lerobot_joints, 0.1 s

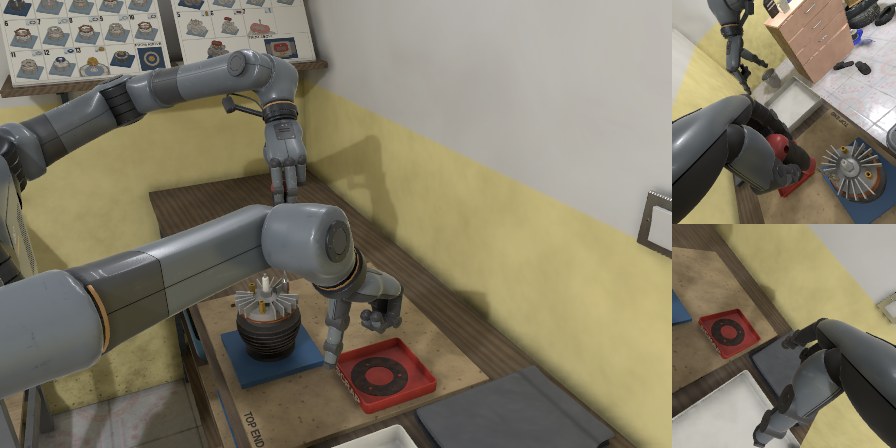R joints 108 114 -107 129 94 -46 16, 517 -338 284, 0 1 -100, 94 35 0, 71, tips 17 -13 122, 29 105 124, 6 43 74, -13 40 66. L joints 91 54 -62 92 126 -76 -42, 549 18 349, 0 1 -100, 19 98 1, 25, tips 17 -26 123, 26 -70 125, 6 -65 123, -14 -43 57. Torso joints 720. Base. Camera 223 -862 738, 40 81 -43, 89 -45 -2
{"right_j1.pos": 108.2, "right_j2.pos": 113.6, "right_j3.pos": -107.3, "right_j4.pos": 128.7, "right_j5.pos": 94.2, "right_j6.pos": -46.4, "right_j7.pos": 15.9, "right_grip.pos": 74, "right_thumb_x.pos": 16.5, "right_thumb_y.pos": -13.0, "right_thumb_z.pos": 121.8, "right_index_x.pos": 28.9, "right_index_y.pos": 104.6, "right_index_z.pos": 124.0, "right_middle_x.pos": 5.6, "right_middle_y.pos": 43.4, "right_middle_z.pos": 74.4, "right_ring_x.pos": -13.1, "right_ring_y.pos": 40.1, "right_ring_z.pos": 66.3, "left_j1.pos": 90.5, "left_j2.pos": 54.2, "left_j3.pos": -62.3, "left_j4.pos": 91.9, "left_j5.pos": 125.5, "left_j6.pos": -75.9, "left_j7.pos": -42.2, "left_grip.pos": 26, "left_thumb_x.pos": 17.1, "left_thumb_y.pos": -26.1, "left_thumb_z.pos": 123.2, "left_index_x.pos": 25.6, "left_index_y.pos": -70.2, "left_index_z.pos": 124.6, "left_middle_x.pos": 5.6, "left_middle_y.pos": -65.3, "left_middle_z.pos": 123.3, "left_ring_x.pos": -13.5, "left_ring_y.pos": -42.6, "left_ring_z.pos": 56.8, "t1.pos": 719.6, "forward.pos": 0.0, "left.pos": 0.0, "turn_left.pos": 0.0}

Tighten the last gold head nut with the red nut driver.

{"right_j1.pos": 108.1, "right_j2.pos": 113.7, "right_j3.pos": -107.4, "right_j4.pos": 128.8, "right_j5.pos": 94.1, "right_j6.pos": -46.4, "right_j7.pos": 15.9, "right_grip.pos": 74, "right_thumb_x.pos": 16.6, "right_thumb_y.pos": -13.0, "right_thumb_z.pos": 121.8, "right_index_x.pos": 28.8, "right_index_y.pos": 105.0, "right_index_z.pos": 124.2, "right_middle_x.pos": 5.6, "right_middle_y.pos": 43.5, "right_middle_z.pos": 74.5, "right_ring_x.pos": -13.3, "right_ring_y.pos": 40.1, "right_ring_z.pos": 66.0, "left_j1.pos": 91.3, "left_j2.pos": 44.6, "left_j3.pos": -59.7, "left_j4.pos": 78.1, "left_j5.pos": 130.2, "left_j6.pos": -92.5, "left_j7.pos": -63.9, "left_grip.pos": 27, "left_thumb_x.pos": 16.9, "left_thumb_y.pos": -25.1, "left_thumb_z.pos": 123.1, "left_index_x.pos": 25.6, "left_index_y.pos": -71.2, "left_index_z.pos": 124.6, "left_middle_x.pos": 5.6, "left_middle_y.pos": -66.3, "left_middle_z.pos": 123.3, "left_ring_x.pos": -13.5, "left_ring_y.pos": -41.6, "left_ring_z.pos": 57.3, "t1.pos": 720.2, "forward.pos": 0.0, "left.pos": 0.0, "turn_left.pos": 0.0}
